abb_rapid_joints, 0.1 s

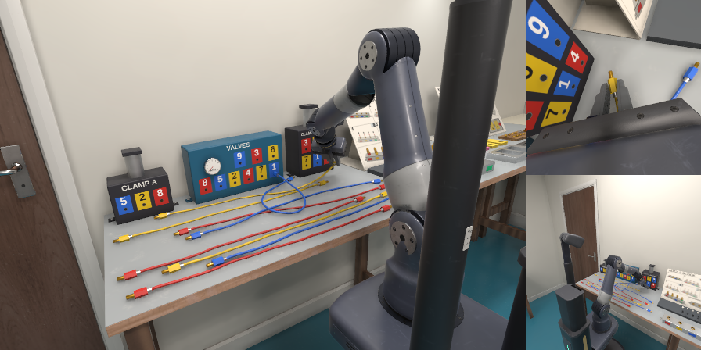R joints 10 28 88 -44 45 77, 560 -197 67, 33 -55 -77, -86 -51 0, 15. Torso joints 343. Base. Camera -254 509 398, 85 -42 -33, -47 -88 -7
MoveAbsJ [9.8,28.0,88.3,-44.4,44.6,76.8], vmax, fine, tool0;
g_MoveTo 14.6;
Set_torso [342.9];
Set_base [0.0,0.0,0.0];

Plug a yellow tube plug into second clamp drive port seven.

MoveAbsJ [11.6,23.1,93.9,-38.3,33.5,58.9], vmax, fine, tool0;
g_MoveTo 0.0;
Set_base [-0.2,0.0,0.0];
